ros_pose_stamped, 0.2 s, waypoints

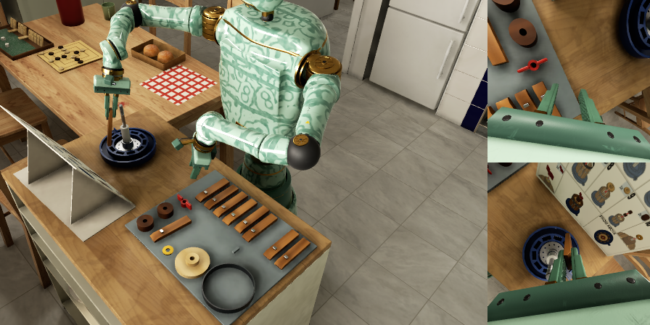R 506 -263 188, 32 14 -94, 87 -44 23, 11. L 413 52 92, 11 -30 -95, -59 -79 18, 40. Base. Camera 1035 870 1033, -54 -52 -66, -71 70 4
right_pose: {position: {x: 0.5057, y: -0.2630, z: 0.1877}, orientation: {x: 0.829, y: 0.529, z: 0.177, w: 0.028}}
right_gripper: {position: 0.0109}
left_pose: {position: {x: 0.4131, y: 0.0519, z: 0.0923}, orientation: {x: 0.940, y: -0.301, z: 0.100, w: 0.127}}
left_gripper: {position: 0.0398}
base: {forward: 0.0000, left: 0.0000, turn_left: 0.000}

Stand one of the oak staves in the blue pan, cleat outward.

right_pose: {position: {x: 0.5008, y: -0.2800, z: 0.1904}, orientation: {x: 0.872, y: 0.467, z: 0.147, w: 0.023}}
right_gripper: {position: 0.0000}
left_pose: {position: {x: 0.4076, y: 0.0606, z: 0.0860}, orientation: {x: 0.959, y: -0.248, z: 0.087, w: 0.104}}
left_gripper: {position: 0.0368}
base: {forward: 0.0000, left: -0.0002, turn_left: 0.000}
